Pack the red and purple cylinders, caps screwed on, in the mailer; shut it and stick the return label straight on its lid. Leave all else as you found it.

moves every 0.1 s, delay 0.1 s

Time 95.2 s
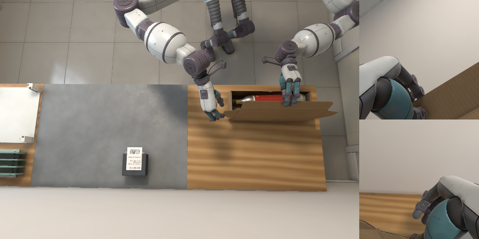C579 R544755308553584486482495402029t522533653i534583655m509582654e438735420 L615744315499532405500595532004t521455652i533429655m507432654e716772433

L502512510
L502514508
L501516506
L501517504t504471487m500517491
L501519502
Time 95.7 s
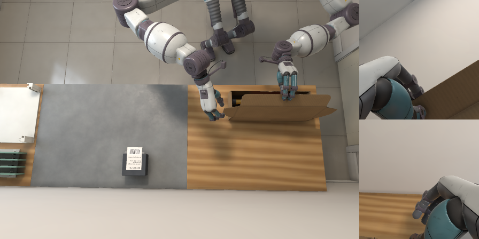C579 R544754308553584486482495402029t522533653i534583655m509582654e438734420 L615748321499524403500597524000t521450651i532431654m507431654e717778437

L501521500501500500500e501508504
L501524498502500500500t504476489m497518490e501507503
L501525497503500500500t504475488m497517491e500508503
L501523496e499508503
L501518496503499500500
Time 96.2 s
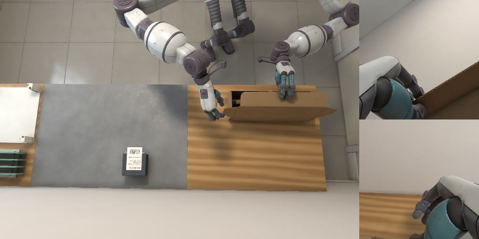C579 R544754308553584485482495402029t522533653i534583655m509582654e438735420 L615755323498525403500597525000t521449651i532431654m506431654e718781439

L501514496
hold
hold
hold
L500512495504500500500t502479491i498513495m499513494
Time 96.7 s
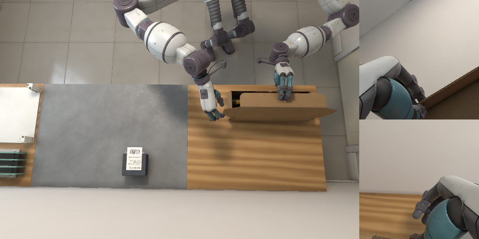C579 R544754308553584485482495402029t522533653i534583655m509582654e438735420 L616757323499525403500597525000t522450651i532431654m509431654e717782439

L500516494507500500500t501493497i500504498m500504498
L500520492510500500500t500500499i500499500m500501500
L499523491511500500500t500500499m500501500
L499522489512500499500m500503499e500491496
L499520488513501499500t500498499i499504498e500487494
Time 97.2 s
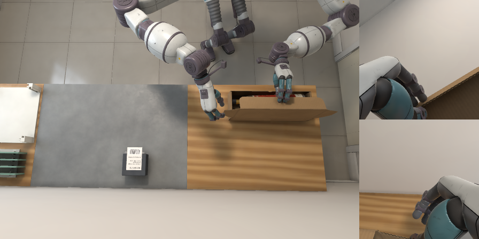C579 R544754308553584485482495402029t522533653i534583655m509582654e438735420 L616762321499536407500593536014t522456652i533424656m509419657e717781438

L499518487513501500500t500497499i499504498m499509496e499487493
L499518488514500500500t500502499i499501497m499507495
L500508493514500499500t500510501i500493499m499502496
L501499501515500500500t499511502i501491501m500498498
R500500500 L501488511515500500500i501493501m500496500e507468496
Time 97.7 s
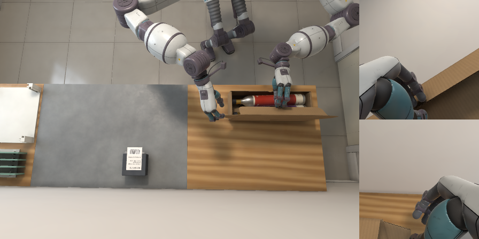C579 R544755307553584486482495402029t522533653i534583655m509582654e438735420 L615767319499555416501584555021t522462652i533420654m509421653e717773435

L501477517516500500500t500504501m500497500e508459496
L501467519517500499500t500502500m500497500e507452495
L501461517519500499500i500501500e505448494
L500455513519500499500m500499501e498444491
L501451508519500500500e497444493
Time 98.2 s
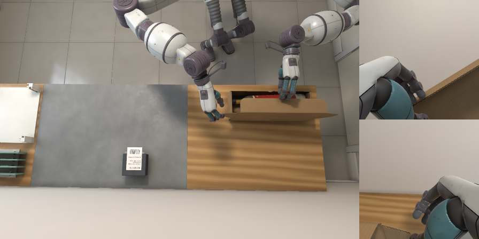C579 R544755307553584486482495402029t522533653i534583655m509582654e438735420 L616751328499577436501564577029t521466653i534417655m509417653e720749432

L506454502518501501500m500501501e496452496
L515463497516501503500e501466502
L531481490512500506500e510487510
L545497483508500509500e521506519
L553505480506500511500e523516521
